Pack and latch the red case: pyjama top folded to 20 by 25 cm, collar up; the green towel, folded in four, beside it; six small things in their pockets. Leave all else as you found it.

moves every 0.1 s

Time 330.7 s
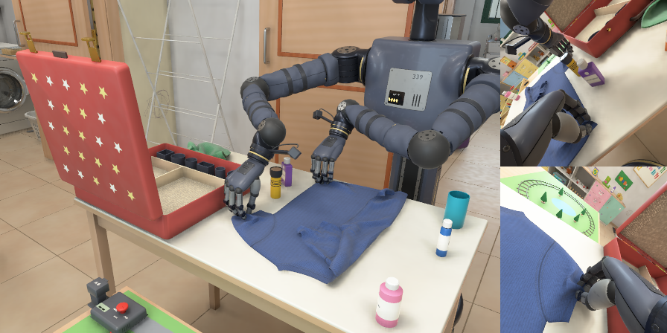C523 R496629482500600499424500435002t515537625i521556625m504551625r488556621l472554609e502572579 L553629537500600500570500572003t515463625i521444626m504445626r487451622l472444609e607586483

Ri500495500m500495500r500496500l500495500 L500503499t500499500i500505500m500506500l500505500
Rt500501500i500495500r500496500 Li500506500m500503500l500505500
Ri500495499m500499499r500496500 Li500507499m500500499l500505500
Ri500494499r500495500 Lt500499499i500507498
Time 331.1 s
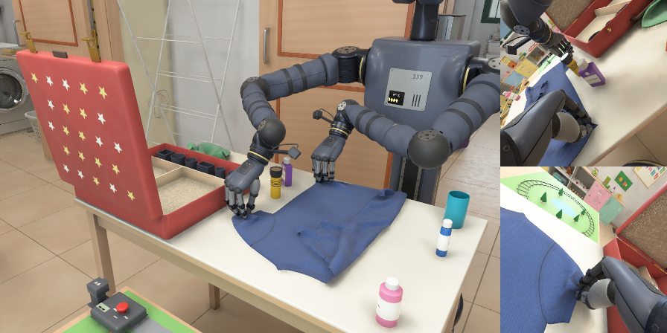C523 R495629482500600499424499435000t515536625i521551625m504550626r488551621l472549609e502571579 L553629537500600500570500572001t515464625i521448626m504447626r487453622l472450609e607586483

Rt501511497i500496498m500497498r500495500 Lt501483494i499509496m500505497
Rt503525490i499489495m500492496 Lt503469487i498515493m500510496
Rt505538482i498482491m501489495 Lt505459478i497521489m501513494
Rt506542478i498481490m502488494 Li498522489
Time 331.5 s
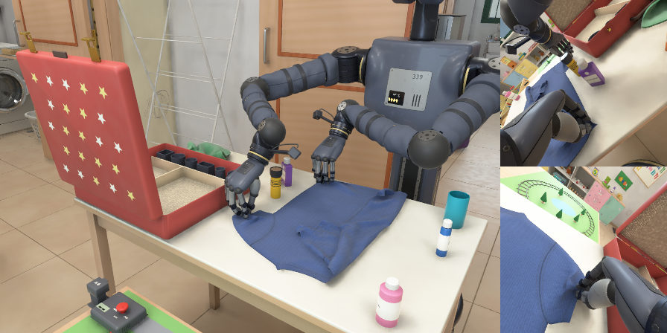C523 R495629482500600499424499435000t515538625i521550626m504549625r488547621l472549609e502572579 L553629537500600500570500572000t515462625i521447626m505448625r487453622l472451609e607586483

hold
Rt505540478i497479489m502488494
Rt505539478i497477489
hold
R500501500501500501500t505539478 L500501500
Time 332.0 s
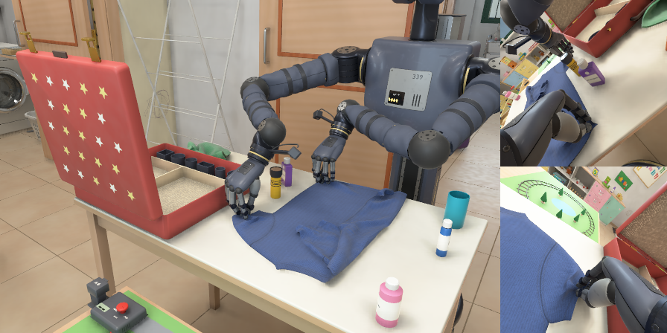C523 R496629482500600499424499435000t515540625i521552626m502547625r488547621l472549609e502572579 L553629537500600500570500572000t516462624i522447626m507448625r487453622l472451609e607586483

R501496499502499501500 L500498499501500500500
R502489497502498501500t505540478i497476488 L501494498501501501500
R504481496502498502500 L504490498502501502500
R508477494503498503500 L506488498502501502500
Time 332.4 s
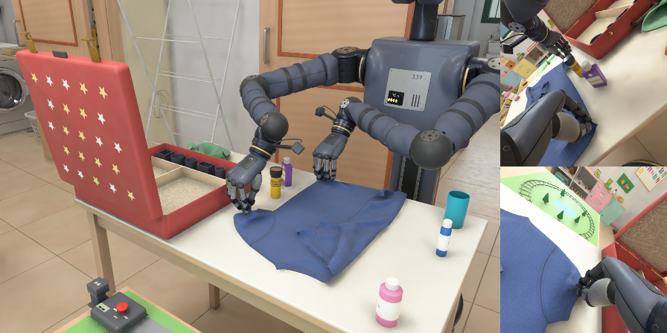C523 R497624481497600503426500433000t515541624i522552626m502547625r488547621l472549609e502569577 L554626536498600502570500571000t516462624i522447626m507448625r487453622l472451609e608586481

R510477493503497503500 L506489497502501502500
R511480491503497503500 L506489496502501502500
R512482491504497503500 L507490496502501502500
R514483490504497503500 L508491495502501502500
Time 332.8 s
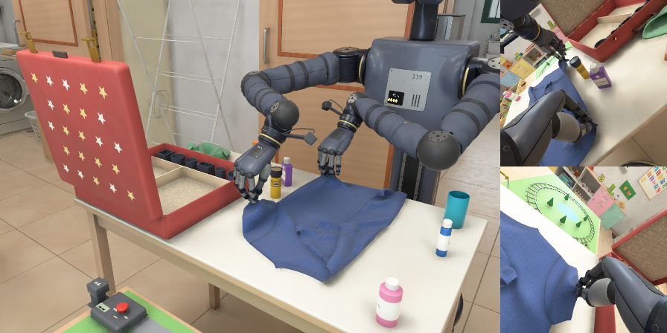C523 R502615478493599508429500429000t515541624i522552626m502547625r488547621l472549609e503565571 L557622534495600505571500570000t516462624i522447626m507448625r487453622l472451609e611585478

R515485489504497503500 L508492495503501502500
R516487487504496504500e507489481 L509493495503501502500e508496489
R518491486504496505500e508490479 L510494495503501502500e508492487
R519492486504496505500 L511494493503500502500e509491486
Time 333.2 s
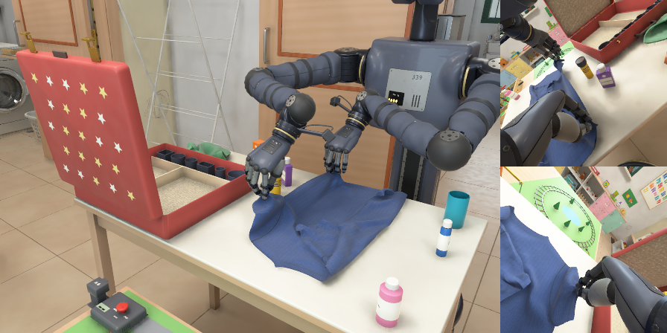C523 R509610472486598513433500426000t515542624i522552626m502547625r488547621l472549609e506561563 L560619532492599509572500569000t516462624i522447626m507448625r487453622l472451609e614583473

R519494485504495505500 L511495493503500503500e511491486
R519495485504495505500 L511496493503501503500e513493486
R520497485504495505500 L511497492503501502500
R520500486504495505500 L513499491503501502500
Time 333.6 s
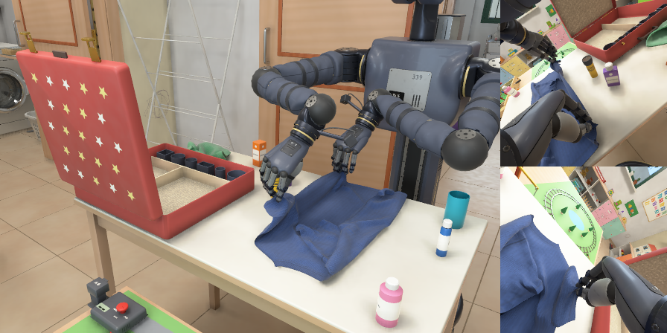C523 R517608466477596518439500421000t515542624i522552626m502547625r488547621l472549609e511559554 L565617529488598514573500568000t516462624i522447626m507448625r487453622l472451609e620581467

R520503486504495506500 L514501491503502503500
R519507486504495506500 L514504491503502503500
R518510486504495506500 L514505491504502503500
R517513488504495506500 L514506490504502503500
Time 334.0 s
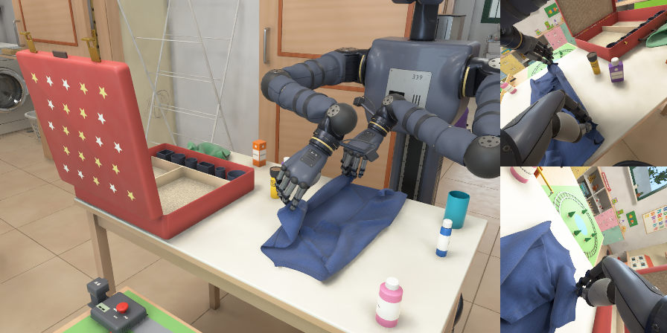C523 R524612460467592521445500416000t515542624i522552626m502547625r488547621l472549609e518560545 L571619525484597519575500566000t516462624i522447626m507448625r487453622l472451609e630582461

R516515488504496506500 L513508491504502503500
R515517489504496506500 L512510492504502503500
R514518490503496506500 L512511493504502503500
R511516493502497505500e513504489 L510510494503502503500
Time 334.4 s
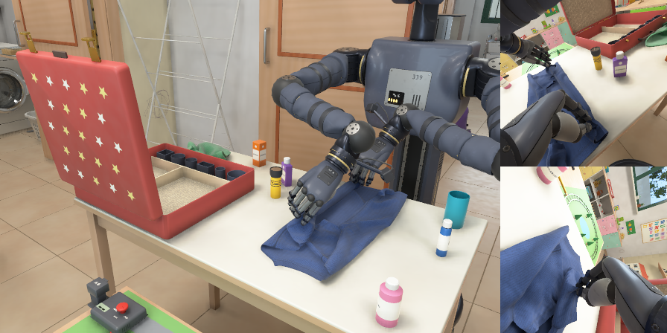C523 R530618456459588524449500414000t515542624i522552626m502547625r488547621l472549609e526563538 L576622522480595525577499564000t516462624i522447626m507448625r487453622l472451609e644585456

R507511495501498503500 L506508496502502502500
R504506497501498501500 L503505498501501501500
hold
R500501500500500500500
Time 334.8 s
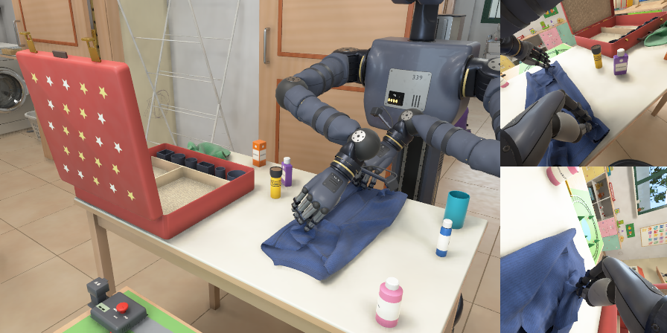C523 R532621455456586525452500412000t515542624i522553626m502547625r488547621l472549609e528563535 L577624521479594527578500563000t516462624i522447626m507448625r487453622l472451609e649586455

hold
hold
hold
R500500501 L498498502
L496496503
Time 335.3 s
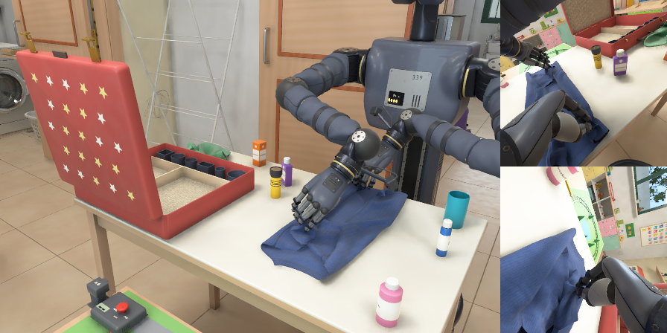C523 R532621455456586525452500413000t515542624i522553626m502547625r488547621l472549609e528564535 L577624522479594527578500563000t516462624i522447626m507448625r487453622l472451609e648586455

R499500501 L494495505
R498501501 L493495506
R498501502 L492497507
R499502502 L492500508
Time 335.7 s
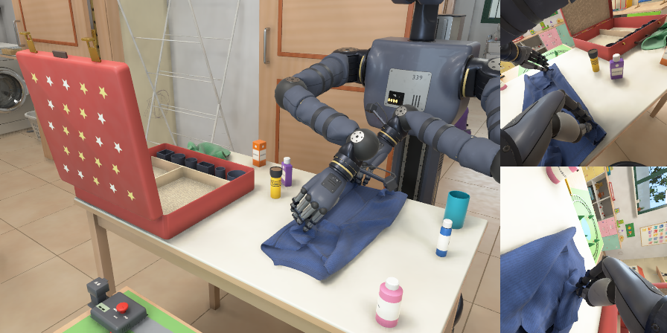C523 R531622455456586525452500413000t515542624i522553626m502547625r488547621l472549609e528564536 L574622524479594527578500563000t516462624i522447626m507448625r487453622l472451609e644586457

R499504501 L495504507
R499506500 L497508504
R500505499 L499508502
R501503499 L500506501
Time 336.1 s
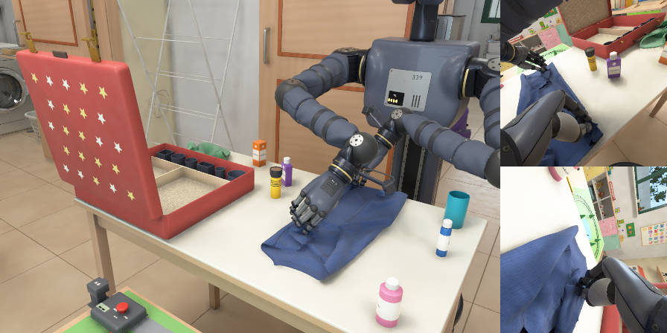C523 R531624455456586525451500413000t515542624i522553626m502547625r488547621l472549609e528565536 L572625526479594527578500563000t516462624i522447626m507448625r487453622l472451609e642589458

R500501500499500500500
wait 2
R500500500
hold
Lt505461479
Rt504531483i497481491m502494495r499504501l499503501 L500500501t504468484i498517492m498509496r500497500l500497501
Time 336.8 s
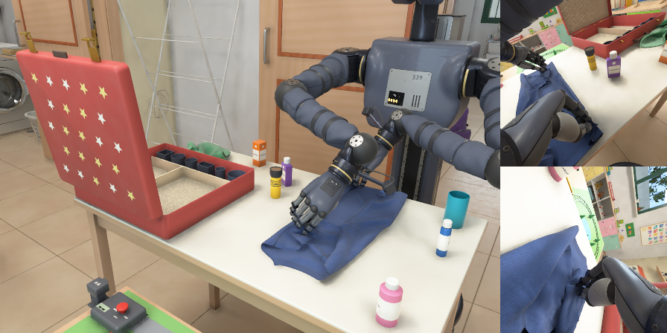C523 R531624455456587524451500413000t515542624i522553626m502547625r488547621l472549609e528565536 L572626526479594527578500563000t516462624i522447626m507448625r487453622l472451609e642589458

Rt501509495i499498498m501506500r498512501l498511501 Lt501489494i499501497m498497498r500490500l499488501
Rt500487500i499513499m501520501r499518502l499518501 Lt500510500i500487499m498487500r500480501l499482501
Rt500481501i499517500m501518501r501520500l501519500 Lt500516500i502484499m499488499r500484500l500481500
Rt500477501i498518499m502516499r501514499l502512499 Lt500519501i501484500m499484500r501491499l501488499
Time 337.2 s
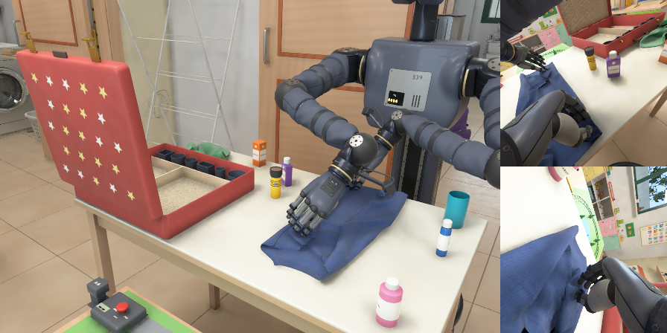C523 R531624455456587524451500413020t515530624i521565626m503564626r487566623l471568610e528565536 L572626526479594527578500563020t515471624i521434625m505436625r487435622l471432610e642589459

Rt500488500i499509499m501509499l501507499 Lt500511500i501492500m499491500r500493499l501493499
Rt500497500i500502500m501505500l501503499 Lt500503500i500498500m500495500
Rm500502501 Lm500500501
Li500500501m500500501
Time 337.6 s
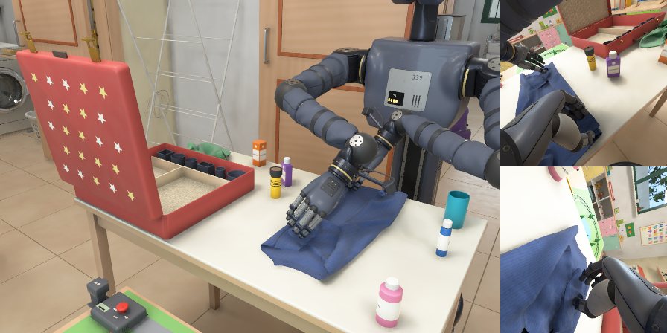C523 R531624455456587524451500413033t515523624i521571626m504571625r487571622l473572609e528565536 L572626526479594527578500563032t515477624i521430625m504429625r487430621l472428609e642589459

Ri500499500m500499500 Lt500493499i500501500r500503500l500504500
Lt501487498i500505499m500502499
Lt501485497i500507498m500503498r500504500
Lt501492498i500504499m500503499l501502500
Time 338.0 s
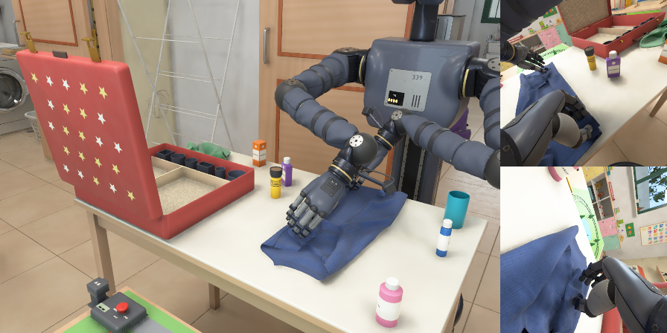C523 R531624455456587524451500413032t515524625i521570626m504570625r487571622l473573609e528565536 L572626526479594527578500563016t516464622i521435624m504432624r487433621l472431609e642589459

Lt500499500i500501500r500502500l501502500
Lt499505502i500498501r500502500l500502500
Lt499506502r500502500l500502500
Lm500500501r500502500
Ll500502500
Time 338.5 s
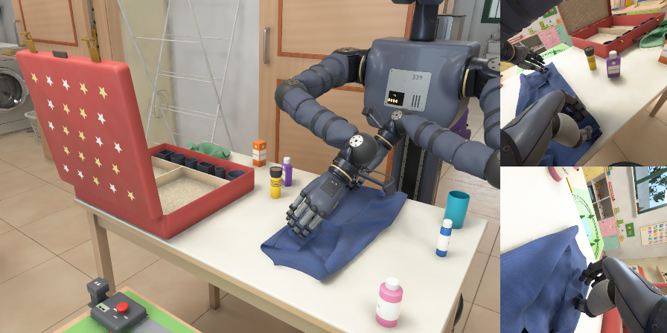C523 R531624455456587524451500413032t515524625i521570626m504570625r487571622l473573609e528565536 L572626526479594527578500563021t515469623i521433625m504432625r487436621l472434609e642589459

Lt500502500
Lt500502501r500501500
hold
R503501498500500499500 L503502497499501500500
R507504495499500497500 L506504494497503498500
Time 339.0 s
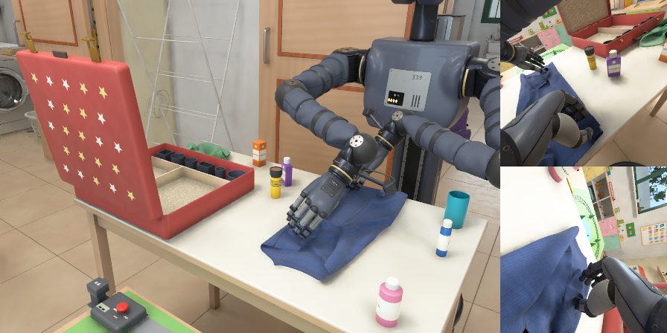C523 R532624455457587524451500413032t515524625i521570626m504570625r487571622l473573609e528565536 L573626525479594526578500562023t515471624i521433625m504432625r487437621l472435609e642589458

R513504491498500496500 L510503490495505497500
R518503488498500496500 L514501488494505496500r500501500l500501500
R520501487498500497500 L517501486494506495500
R521500486498500497500 L517500486494507495500t500503500r500498500l500498500
